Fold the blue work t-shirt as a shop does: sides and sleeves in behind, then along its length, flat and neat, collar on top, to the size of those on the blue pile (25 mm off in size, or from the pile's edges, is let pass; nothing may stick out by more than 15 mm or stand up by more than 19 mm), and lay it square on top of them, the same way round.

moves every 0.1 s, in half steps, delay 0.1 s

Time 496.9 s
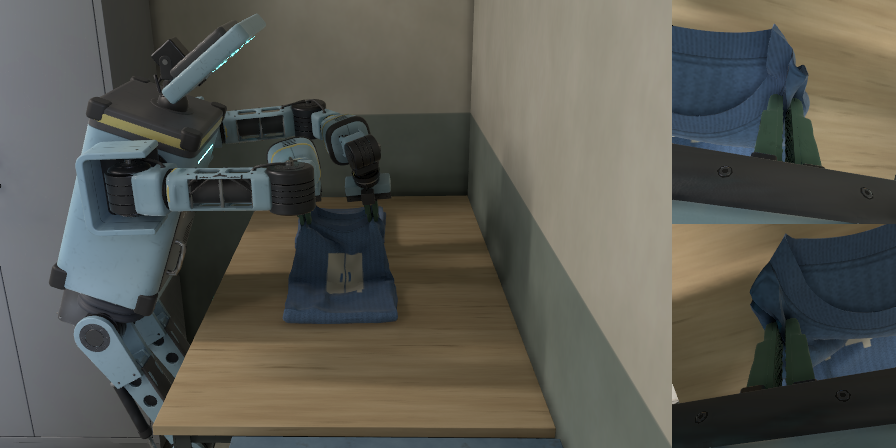C520 R476657697513591538599490490005e475605599 L520656697513592538599490490005e479601747

R499470466498500498500 L501470464498502496500e499464470
R499474468498502498500 L499474468e499472474
R499482480 L499480480498500498500
R500494492498500500500
hold
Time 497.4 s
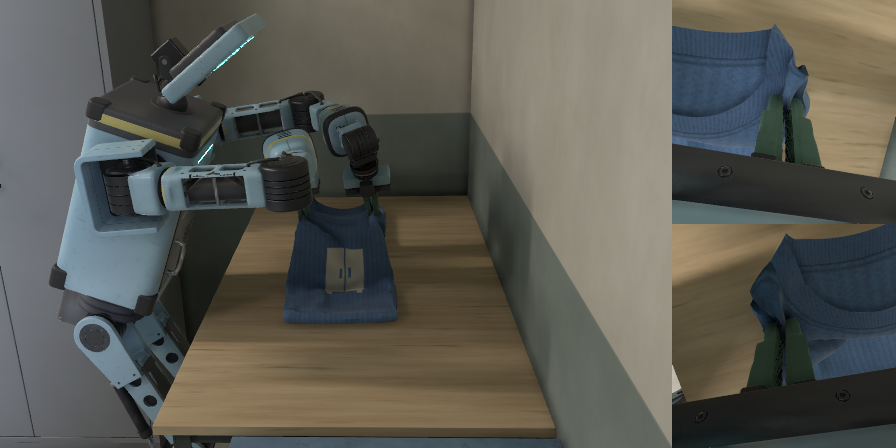C520 R476651690515592537599488489005e473600592 L519650690515592537599488489005e479595740

hold
hold
hold
hold
hold
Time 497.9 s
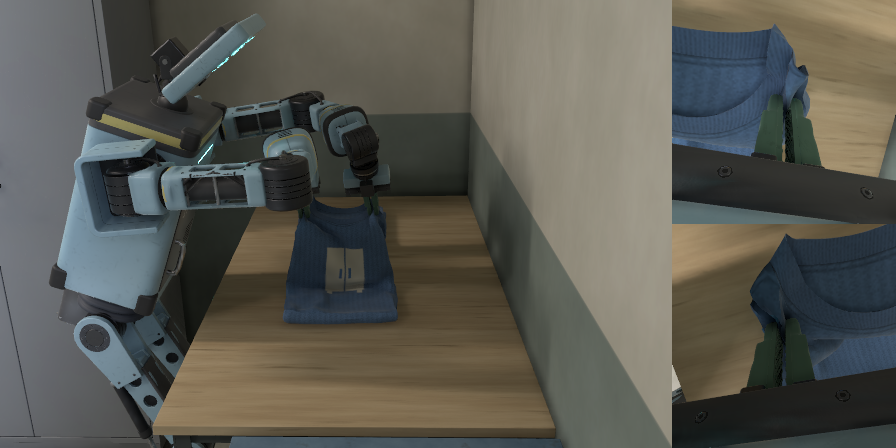C520 R476651690515592536599488490005e473600592 L519650690515592536599488489005e479595740

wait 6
R499488484496500498500 L499486484496500498500
R499474468492502496500 L501474466492500496500
R497466460490502494500 L501466458490502494500
R497468458490500494500 L499468458490502494500
R499468460490500496500 L499468460490500496500
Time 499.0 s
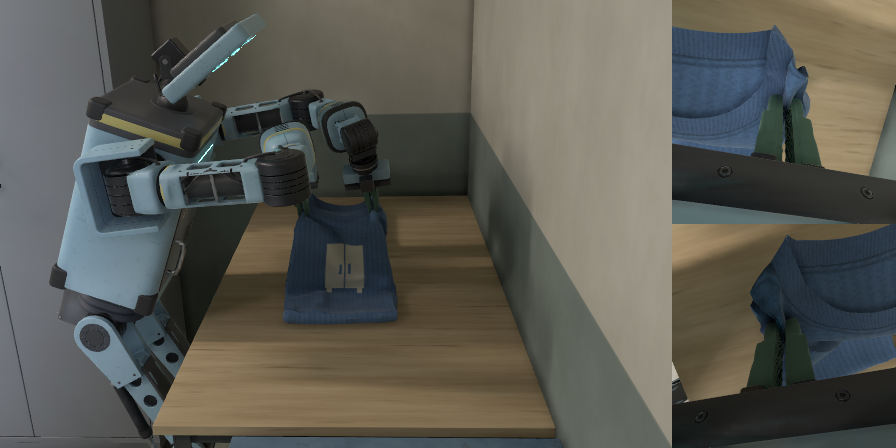C520 R476647684518593532598485490005e472596589 L519645684517593532598485490005e479593738

R499470460490502496500 L501468460490500496500
R499468460490502496500 L501468460490500494500
R499468460490502494500 L501468460490502494500
R497468460488500494500e485466480 L501468460490502494500
R499468462488500496500e485468480 L501468460488500494500
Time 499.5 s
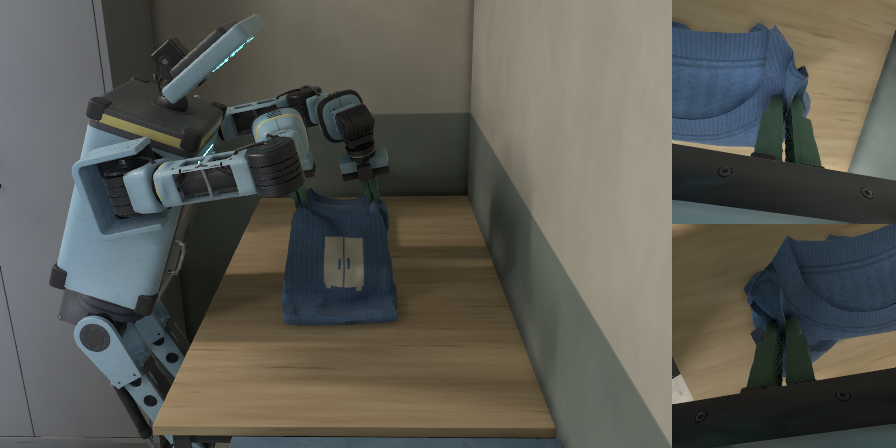C520 R476638673522595523597480490005e469589583 L519637673521595523598480490005e478590732

R499468462490500496500e483470481 L499466460488500494500
R497470460490502496500 L501468462490500494500
R497468460490502494500 L501468460490500494500
R499468460490502494500 L501470460490500494500
R499468460490500496500 L501466460490502494500e493480474
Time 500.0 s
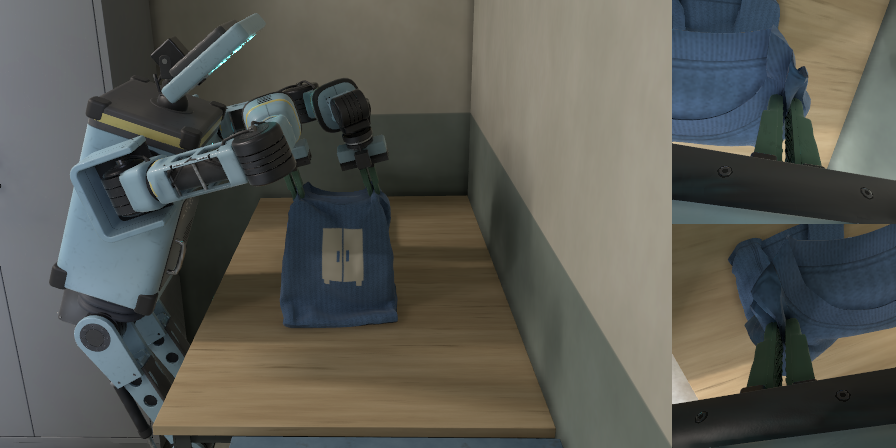C520 R475629663526595514596474492005e464581578 L519628663526596513597475492005e477587727

R499468462490500496500 L501466460490502494500e491478476
R499468462490500496500 L501468460490500494500
R499468462490502494500 L499468460490500494500
R497468460488502494500 L499468460490500494500
R497468460488500496500 L501466460490500494500
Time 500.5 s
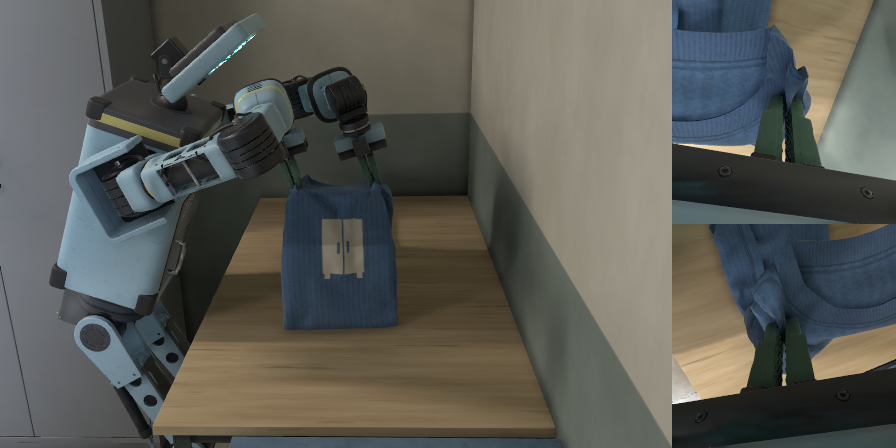C520 R475621652531595505595470494005e459576572 L519619652530595504595470494005e475582720

R499468460490500496500 L501466462490500494500
R499470462490502496500 L501470462488502494500
R499486466490502496500 L501488466488500496500
R499504472490500498500 L501506470490500498500
R499514472488500500500e492496492 L501514472490500500500
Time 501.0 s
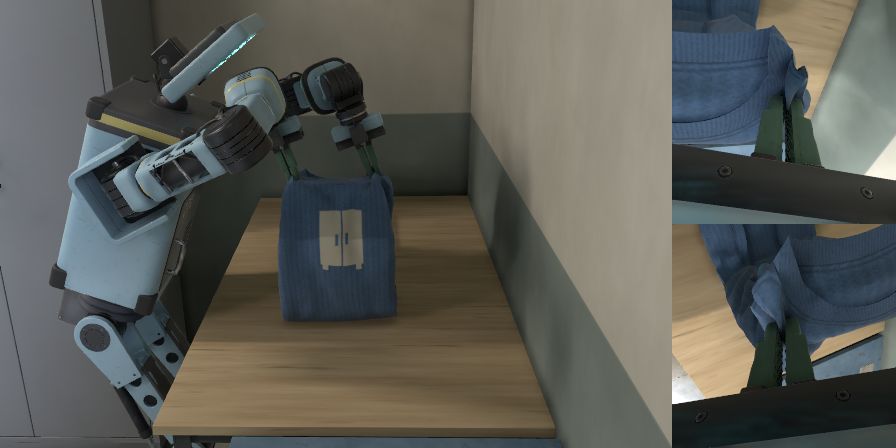C520 R475613641534594495594466496005e455572567 L519612641534594494594466497005e473580714

R499516472488500500500 L499514472488500500500
R497514472490500500500 L499514474488500500500
R497514472490500500500 L499514472490500500500
R499512472490500500500e488492492 L499514472490500498500
R499514474488500500500e484480493 L501514472488500498500
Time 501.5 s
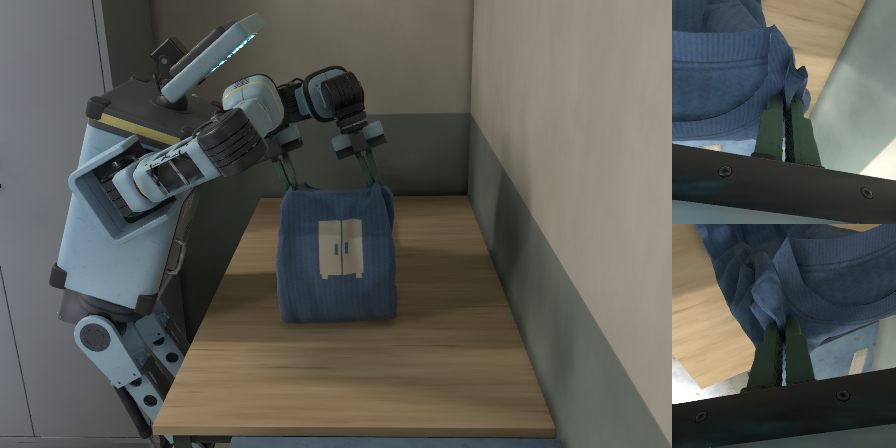C520 R474617634534593486594465500005e453573564 L518616634533593485594467499005e473584712

R497514474488500500500e488488492 L501514474488498500500
R497514472490500500500e492502488 L499512474490498500500
R497512472490500502500e494502492 L499512472490500498500
R497512472490500502500e490494492 L499514470490500498500
R499512474490500500500e484484493 L499514472488500500500
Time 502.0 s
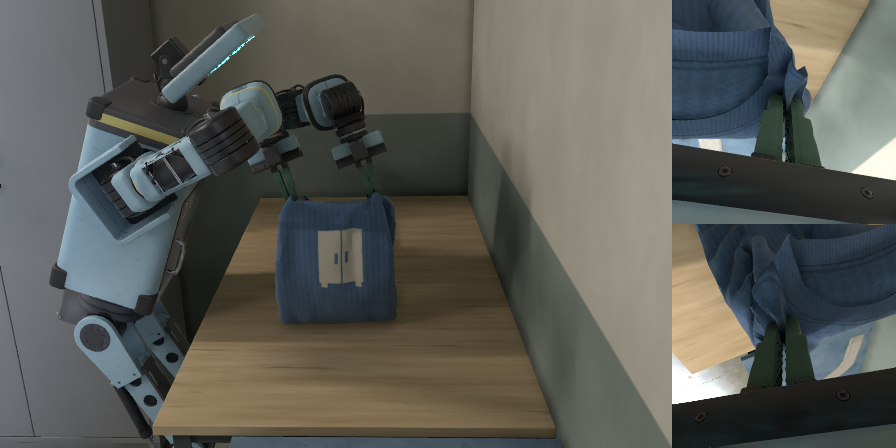C520 R474621626533591476594466503005e450571562 L518620626533591476594466503005e473587710

R499512476490500500500e488488494 L501512476488500500500
R497508484492500500500 L502506486
L500500494
hold
L500500500
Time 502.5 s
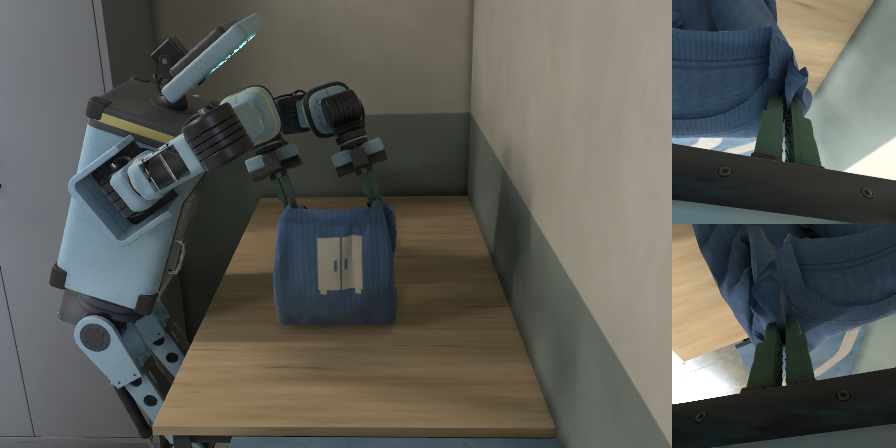C520 R474624621533589470594467506005e447569561 L518622621533589470594467505005e473590709

hold
hold
hold
hold
hold
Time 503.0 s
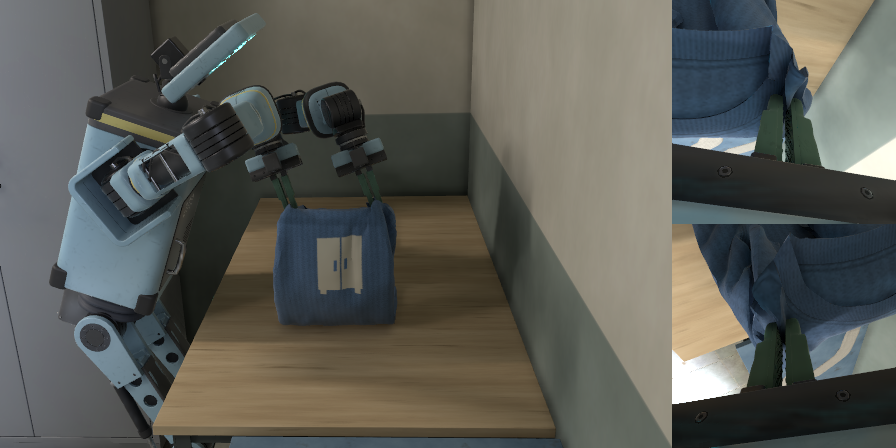C520 R474624621533589470594467506005e447569561 L518622621533590470594467505005e473590709

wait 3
R500510500498500498500 L500512500498498498500
R500522498496500498500 L502524498496498498500
R500528498496498498500 L502528498494498498500e508512510
R500526498496498498500 L502526498494498496500e508510512
R500526498494500498500 L500526500e506512514
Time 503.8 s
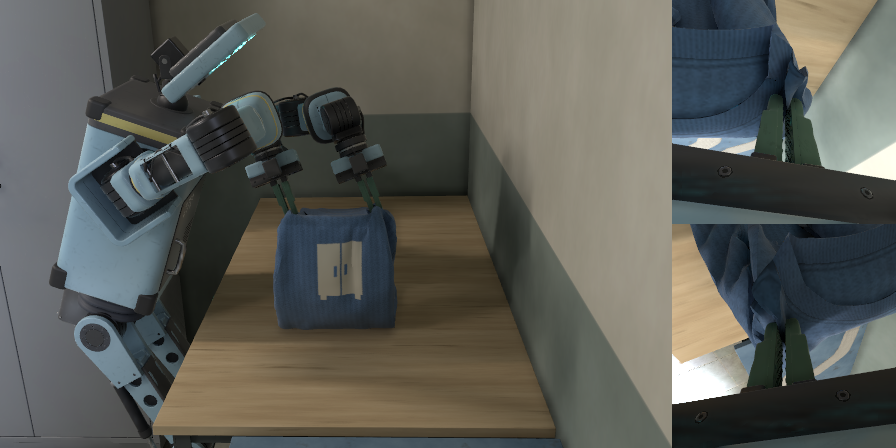C520 R474628621534588468594466507005e449571561 L518626621534588468594466506005e474592710

R498526498494500498500 L500526500496500498500
R500526498496498498500 L500526498494498498500
R500526500496498498500 L500526500494498498500
R500526504500500500500 L500526504500500498500
R500526512504502500500 L502526510504500500500
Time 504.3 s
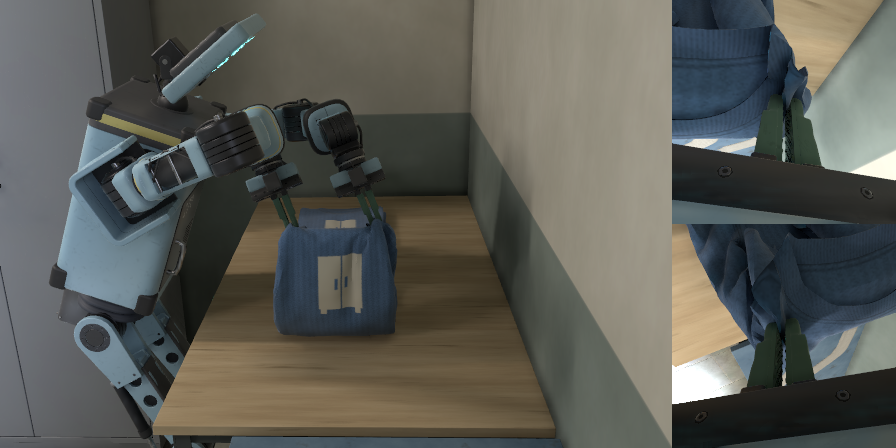C520 R474635621536586465593465509005e452573563 L518634621536586464593465509005e476596714

R498528514506502502500 L502528514506500500500
R498526514506500502500 L500528514506500502500
R500526512506500502500e508510508 L500526514506500502500
R500524512506500500500 L502524514506500500500
R500514508504500500500 L502514508
